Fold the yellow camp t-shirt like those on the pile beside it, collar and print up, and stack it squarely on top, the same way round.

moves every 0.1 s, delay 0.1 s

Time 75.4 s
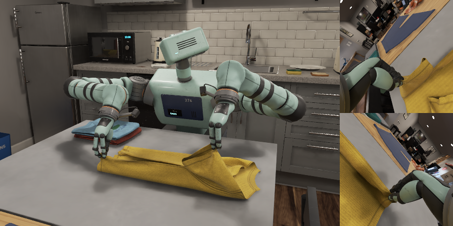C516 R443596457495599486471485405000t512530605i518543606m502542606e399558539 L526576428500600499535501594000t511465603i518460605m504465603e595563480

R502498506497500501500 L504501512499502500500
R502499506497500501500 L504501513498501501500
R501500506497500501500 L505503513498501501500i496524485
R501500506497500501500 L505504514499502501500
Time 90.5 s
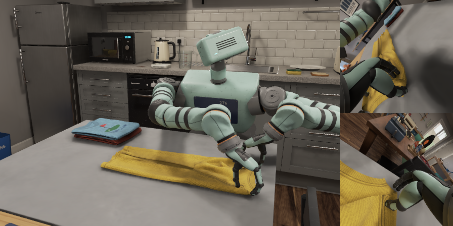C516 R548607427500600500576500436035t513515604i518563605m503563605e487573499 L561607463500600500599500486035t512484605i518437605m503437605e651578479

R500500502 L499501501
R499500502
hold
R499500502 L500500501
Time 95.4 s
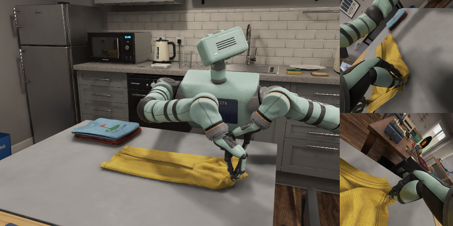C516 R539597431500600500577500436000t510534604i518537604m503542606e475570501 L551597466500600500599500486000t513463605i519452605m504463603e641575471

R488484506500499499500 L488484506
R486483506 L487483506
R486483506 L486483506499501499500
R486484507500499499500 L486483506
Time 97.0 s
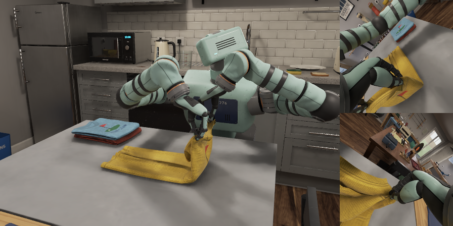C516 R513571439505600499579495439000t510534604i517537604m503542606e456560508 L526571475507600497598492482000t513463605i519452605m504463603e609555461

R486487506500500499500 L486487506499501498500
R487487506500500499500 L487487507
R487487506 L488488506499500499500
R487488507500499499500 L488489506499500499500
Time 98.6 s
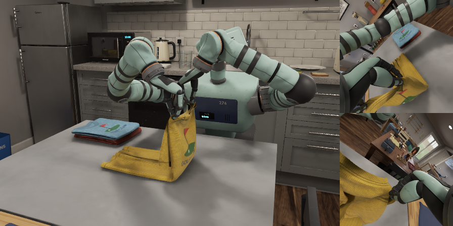C516 R499559445508600497580492441000t510534604i517537604m503542606e448555514 L512559480513599495597487480000t513463605i519452605m504463603e592544464

R502498501
hold
hold
hold
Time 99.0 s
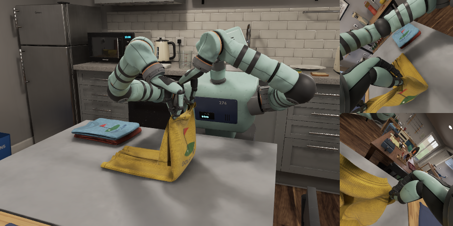C516 R499559445508600497580492441000t510534604i517537604m503542606e449555514 L512559480513599495597487480000t513463605i519452605m504463603e592544464

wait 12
R497502503 L497502502500501499500
R493505504499500499500 L493505504499501498500
R490507505 L490507505499500497500
R488508506500500499500 L488508505499500497500
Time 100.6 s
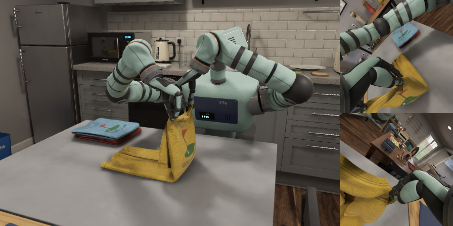C516 R497562446509599497580490441000t510534604i517537604m503542606e446558515 L509562481516599495596484479000t513463605i519452605m504463603e589544464

R488509506500500498500 L488509506499500498500
R488509506 L488509506499500498500
R487509506499500499500 L488510506498500497500
R487510507499500499500 L487510507498500497500
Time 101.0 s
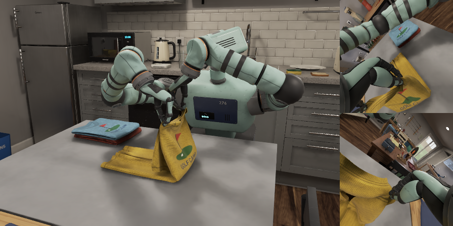C516 R491566448512599496580488441000t510534604i517537604m503542606e441562519 L503567483520598493596479479000t513463605i519453605m504463603e583545465

R486510507499500498500 L486510507499500497500
R487510506 L487510506499500497500
R487510506500500499500 L487510506498500497500
R488510506500500499500 L488510506498500498500
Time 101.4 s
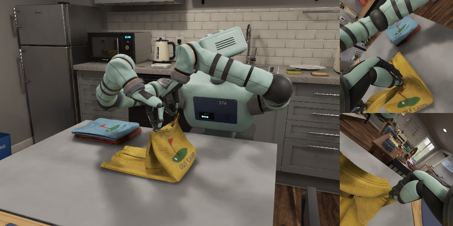C516 R484572450514599495580486441000t510534604i517537603m503542606e436567523 L497572485525596491594474480000t513463605i519453605m504463603e575545468

R489509506500500499500 L489509506499500498500
R490508505499500499500 L490508506499500498500
R491507505499500499500 L491507505499500498500
R492505504500500499500 L493506504499500498500
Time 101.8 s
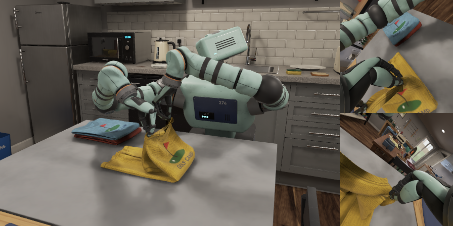C516 R479576452516599494579484441000t510534604i517537603m503542606e432571527 L492576487529595490593470480000t513463605i519453605m504463603e569546470

R496502503 L497503502
hold
L502498501
hold
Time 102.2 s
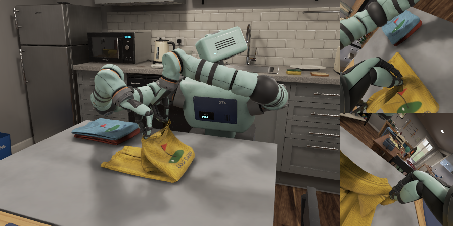C516 R478577453516598494579483441000t510534604i517537603m503542606e431572528 L491577488529595489593469481000t513463605i519453605m504463603e568546470

hold
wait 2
L502499500
hold
hold
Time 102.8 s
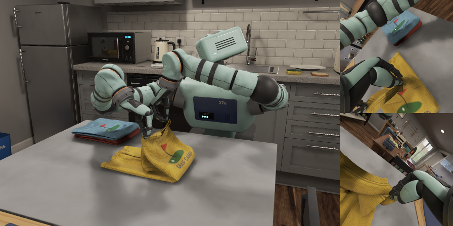C516 R478577453516598494579483441000t510534604i517537603m503542606e431572528 L491577488529595489593469481000t513463605i519453605m504463603e568546470

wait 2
R502498500
R503498500 L503498500 B500499500
R504498500 L504498500e500507498 B500498500
R504498500 L504498500e502508497 B500497500
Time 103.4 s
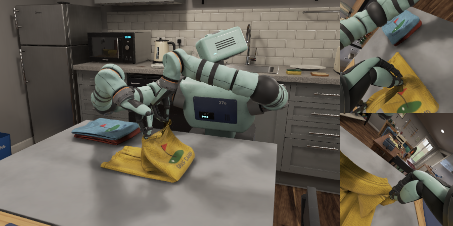C516 R478577452516599494579484441000t510534604i517537603m503542606e431572528 L491577488529595489593469481000t513463605i519453605m504463603e568547470

R505499499 L505499499e503504497 B500495500
R506499499 L506499498 B500494500
R507498499 L507498498 B500493500
R509498498 L508498498 B500493500
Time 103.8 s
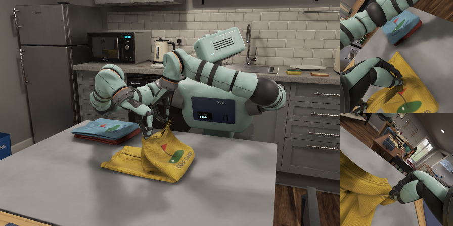C516 R478577452516598494579484441000t510534604i517537603m503542606e430572527 L491577487529595489593469481000t513463605i519453605m504463603e568548470

R509498497 L509498498 B499492500
R510498497 L511498497 B499490500
R511498498 L511498497 B500489500
R511498497 L511499497 B500489500
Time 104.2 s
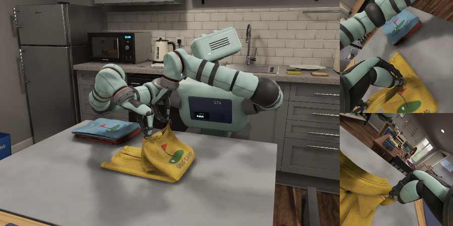C516 R478577453516599494579483441000t510534604i517537603m503542606e428572527 L491577488529595489593469481000t513463605i519453605m504463603e568548470

R512499495 L512499496 B500488500
R514498496 L514498495 B500487500
R514498496 L514498496 B500486500
R514498496 L514499496 B499486500
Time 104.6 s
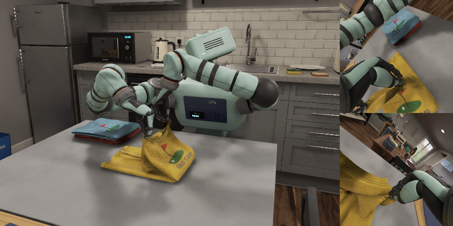C516 R478577452516599494579484441000t510534604i517537603m503542606e426571526 L491577487529595489593469481000t513463605i519453605m504463603e568548470

R514498496 L514499496 B499485500
R515498496 L515498495 B500484500
R515499495 L515498495 B500484500
R515499494 L515499494 B500484500
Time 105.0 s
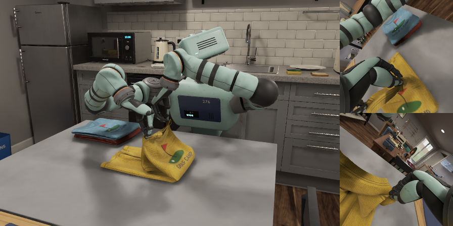C516 R478577452516599494579484441000t510534604i517537603m503542606e423571525 L491577488529595489593469481000t513463605i519453605m504463603e568549471

R516498495 L516498494 B500484500
R517498495499500500500 L517498495 B499484500
R517498495 L516499495 B499483500
R516498496 L516498495 B500483500
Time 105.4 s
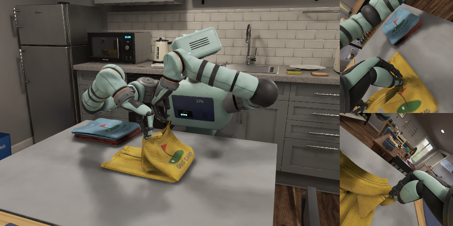C516 R479577452516598494579483442000t510534604i517537603m503542606e421570524 L492577488529595489593469481000t513463605i519453605m504463603e568549472

R515499495 L515498495 B500483500
R515499494 L515499494 B500484500
R516498495 L516499495 B499484500
R516498495 L517498495 B499484500
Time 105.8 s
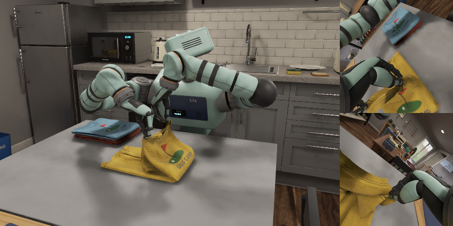C516 R478577452516598494579483442000t510534604i517537603m503542606e419569523 L491577487529595489593469481000t513463605i519453605m504463603e568550474

R516498496 L515498496 B500484500
R514498496 L514499496 B500484500
R513499495 L514499495 B500485500
R514498496 L513498495 B500486500
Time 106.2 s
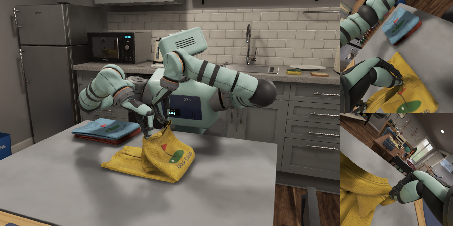C516 R478577452516598494579483442000t510534604i517537603m503542606e417569523 L491577487529595489593469481000t513463605i519453605m504463603e568550477

R514498496 L513498496 B499486500
R513499497 L513498496 B499487500
R511498498 L512498497 B500488500
R510498497 L511499497 B500488500
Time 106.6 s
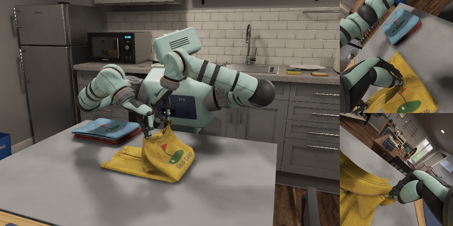C516 R479577452516598494579483442000t510534604i517537603m503542606e416568523 L492577488529595489593469481000t513463605i519453605m504463603e569551480

R510499496 L510499496 B500489500
R509498498 L508498498 B500490500
R509498499 L508498498 B500491500
R507498499 L508498498 B500492500
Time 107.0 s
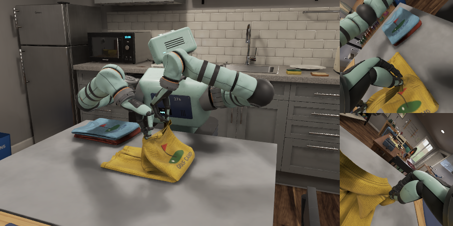C516 R479577452516598494579483442000t510534604i517537603m503542606e416567523 L491577487529595489593469481000t513463605i519453605m504463603e568551482

R506498499 L506499499 B500493500
R505499499 L505499499 B499494500
R504499499 L504499499 B499496500
R503498501 L503498500 B500497500
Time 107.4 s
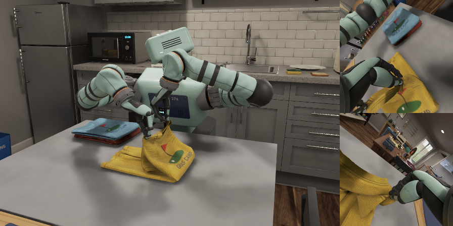C516 R478577452516598494579483442000t510534604i517537603m503542606e416567523 L491577488529595489593469481000t513463605i519453605m504463603e568551484

R503498501 L503498501 B500497500
hold
L500499501
hold
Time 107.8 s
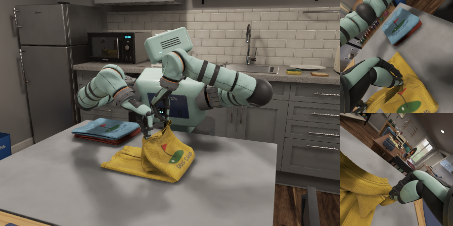C516 R478577452516598494579483442000t510534604i517537603m503542606e415567523 L491577488529595489593469481000t513463605i519453605m504463603e568551484

hold
hold
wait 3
Re498493501
Re495483503
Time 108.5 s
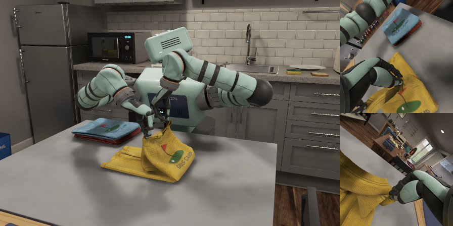C516 R479577452516598494579483442000t510534604i517537603m503542606e415565524 L492577488529595489593469481000t513463605i519453605m504463603e568552484

Re494479504
Re496478504
Re498479504
Re501486502
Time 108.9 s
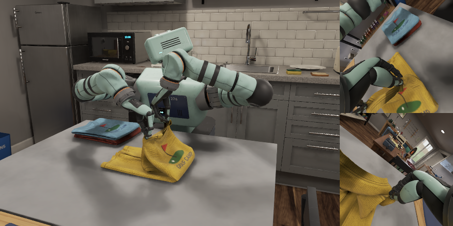C516 R479577452516598494579483442000t510534604i517537603m503542606e412555526 L492577488529595489593469481000t513463605i519453605m504463603e568552484

hold
hold
hold
hold
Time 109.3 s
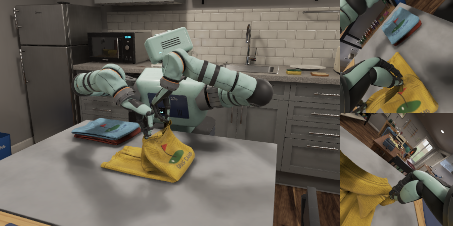C516 R478577452516598494579483442000t510534604i517537603m503542606e412553526 L491577488529595489593469481000t513463605i519453605m504463603e568552484

hold
R496501503500500499500 L496501503499500499500
R492504505499500498500 L492504504499500497500
R489506505 L490506505499500497500
R488506505499499498500 L489506506498500497500
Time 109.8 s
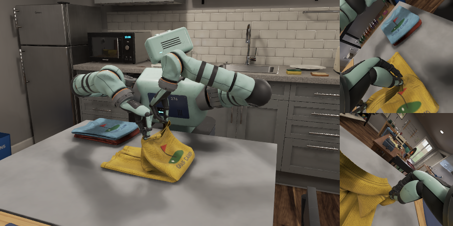C516 R476579453518598493579481442000t510534604i517537603m503542606e408555528 L489579488532594489592466481000t513463605i519453605m504463603e565551483

R489507505499499497500 L488507506498500496500
R488508505499500497500 L488507506498500496500
R487509505499500498500e488509506 L488509506498500496500
R487509506499499498500 L487509506498500496500
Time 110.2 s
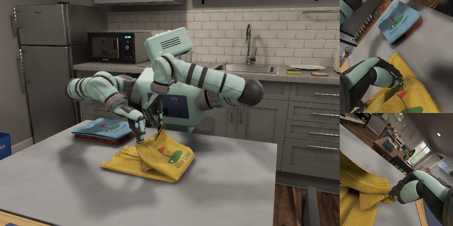C516 R471583455521597492579478443000t510534604i517536603m503542606e402559530 L484583490537592486590461482000t513463605i519453605m504463603e557551482

R487509506499499497500 L487509507498500496500
R487510506499499497500 L487510507498500495500
R487510506499500497500 L487510506498500495500
R487510506499500497500 L487510506498500495500
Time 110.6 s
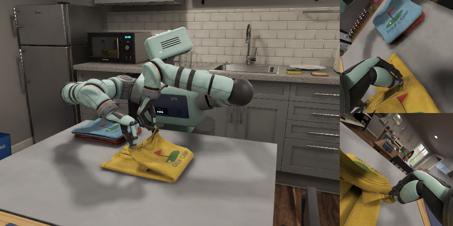C516 R466588457526596490579474444000t510534604i517536603m503542606e396565534 L479588492544588484587453483000t513463605i519453605m504463603e548551482

R487510506499499496500 L487510506498500495500
R488510506499499496500 L487510506498500496500
R488510506498500497500 L488510506498500496500
R489510505498500497500 L489510506498500495500
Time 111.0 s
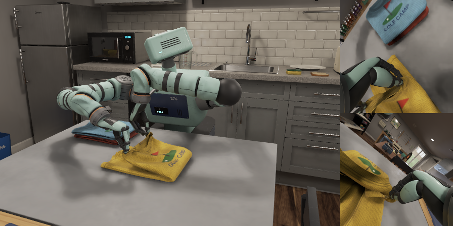C516 R460593459531594489577468445000t509536604i517537603m502542606e390571538 L473593495551584481583447485000t513463605i519453605m504463603e539551482

R489509505499499497500 L490509506498500496500
R490509505499499497500 L490509505498500496500
R491508505499500498500 L491509505498501496500
R492508505499500498500 L492508505498500496500
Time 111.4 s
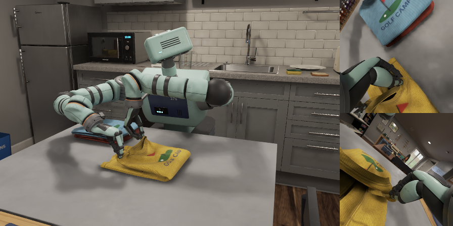C516 R455597460535593487576464446000t509536603i517537603m502542607e387576541 L468598496557580479579440486000t513463605i519453605m504463603e531551484

R493507504499500498500 L493506504499500497500
R494505503499500498500 L494505504499500498500
R497502503m503483490 L497503503
R500500502
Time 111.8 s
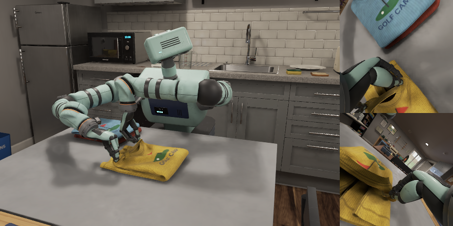C516 R452601461538591486575460447000t509536603i517537603m502543607e385579543 L465601498560577478576437487000t513463605i519453605m504463603e527552485

hold
hold
hold
hold
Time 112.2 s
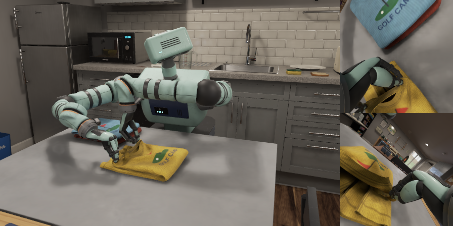C516 R452601462538591486575461447000t509536603i517536603m502543607e385579543 L465601498560577478576437487000t513463605i519453605m504463603e527552485

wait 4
L501499501500500499500
hold
L501498501
hold
hold
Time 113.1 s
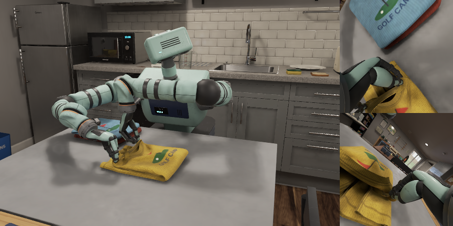C516 R452601462538591486575461447000t509537603i517536603m502543607e385579543 L465601498561576478576436487000t513463605i519453605m504463603e526552485

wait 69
R499499501 L499499501500500499500
R498499502499499499500 L498499502499500498500
R497499502499499498500 L497499503498500496500
R496499502499500498500 L496499503498500496500
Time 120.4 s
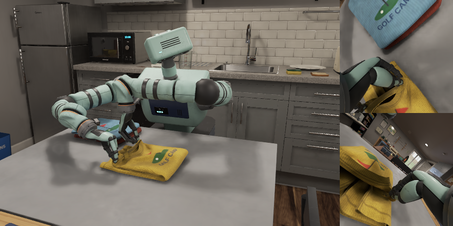C516 R451601462539591486575459448000t509537603i517536603m502543607e385580544 L464601498563575477574434488000t513463605i519453605m504463603e524551486

R495500502499500499500 L496499503498500496500
R496500502499499499500 L496500503498500496500
R497499502499499498500 L497499502499500496500
R498499502 L498499502499500497500
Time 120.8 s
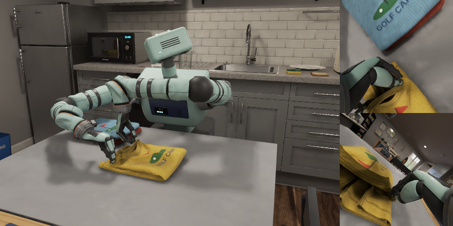C516 R449602462542590485574457449000t508537603i517536603m502544608e384582545 L462601499567570475570429489000t513463605i519453605m504463603e519549488

Ri497481488 L499499502
hold
L501498500500500500500
Rt509532480i497480487m503481489
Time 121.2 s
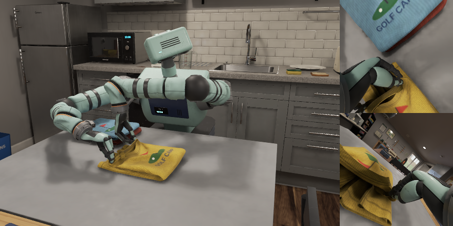C516 R448602462543589485574456449000t508537603i518536603m502544608e383583546 L462601499569568475568427490000t513463605i519453605m504463603e517549489

L501499501
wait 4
Li497523488
Rt507524487i498488492m502487491 Lt504473485i498517492m500501498
Rt505504498i500505500m501503498 L501497501t501495496i498503498m500491502
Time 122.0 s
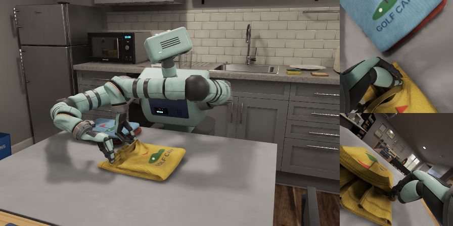C516 R448602462543589485574456449000t508537603i518536603m502544608e384583546 L462601499569568475568427490000t512463605i518452605m504464602e517549489

Rt504487501i501518502m501512498 Lt501512500i500493500m500485503
Rt505483502i500518502m501513499 Lt502516500i503491500m500482503
R501498501t506480502i500521502m501510497 Lt500518500i502491500
Rt503489501i499511500m501504498 Lt500510500i501495500m500492500
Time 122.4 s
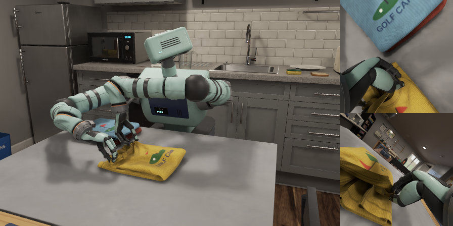C516 R448602462543589485574456449018t513524604i518554605m503557606e384583546 L462601499569568475568427490017t513475604i518444605m504447605e517549489

Rt500497500i500504500m500500499 Lt500503500i500499500m500496500
Ri500499500
Rt499502500
hold
L502497500
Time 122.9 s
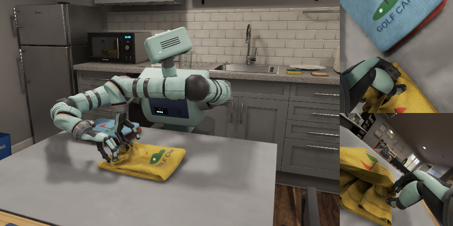C516 R448602462543589485574456449023t513522604i518557605m503557605e383583546 L462601499569568475568427490023t513479604i518443605m504443605e517549489

L501497500
R500499501500500502500e501495498 L500497501501500503500
R498499502502500505500e501491497 L498497502503500507500
R498499504503500507500 L497498501503500510500
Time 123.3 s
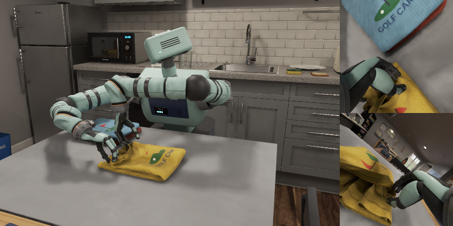C516 R448602463539591486575459449022t513522604i518557605m503557605e383580545 L461600499565572476571431488023t513478604i518443605m504443605e519550488

R497500504503500509500 L497498501504500511500
R496499504503500510500 L496497501505500512500e512518491
R495498505503500510500 L495497502505500513500e512520491
R495498505504500510500 L495497502505500513500e513519492
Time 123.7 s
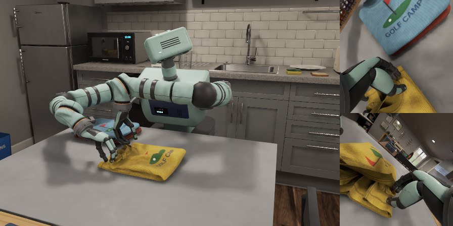C516 R445603464526596490580472447022t513522604i518557605m503557605e383575545 L458600500551584481583446484023t513478604i518443605m504443605e525556485

R494498506504500510500 L495497502505500513500
R493497507503500510500 L494496501505500514500
R491497507503500510500 L492496501505500513500
R491495505504500509500 L492495501505500513500
